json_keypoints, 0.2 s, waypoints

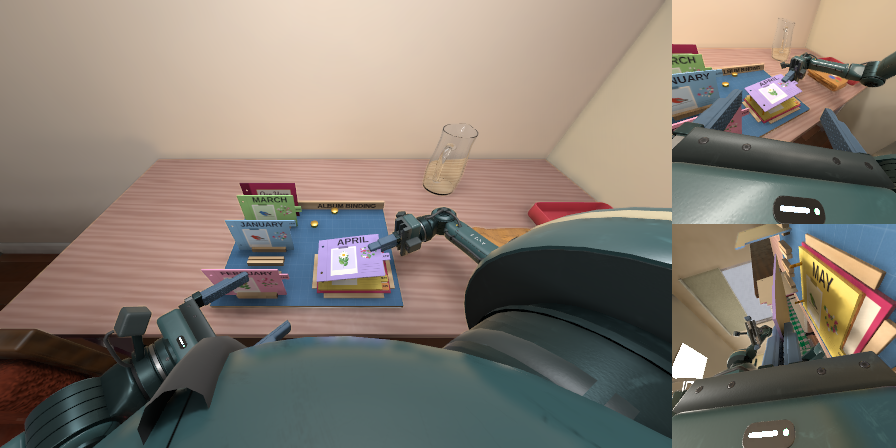R 376 -284 863, 12 98 -14, -4 -14 -99, 3. L 295 3 983, 32 -93 -20, -95 -33 1, 110. Base. Head -27 46. Camera 101 -36 1331, 62 -31 -72, -45 -89 0
{"right": {"points": [361.9, -401.9, 880.5, 376.6, -282.4, 874.6, 375.6, -285.6, 851.9]}, "left": {"points": [257.3, 113.7, 1007.3, 233.9, -18.6, 983.4, 356.9, 23.7, 982.5]}, "base": [0.0, 0.0, 0.000], "head": [-0.466, 0.811]}

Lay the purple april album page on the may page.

{"right": {"points": [360.7, -402.7, 868.7, 376.4, -283.3, 863.3, 375.1, -286.1, 841.6]}, "base": [-0.1, 0.0, 0.000], "head": [-0.465, 0.810]}
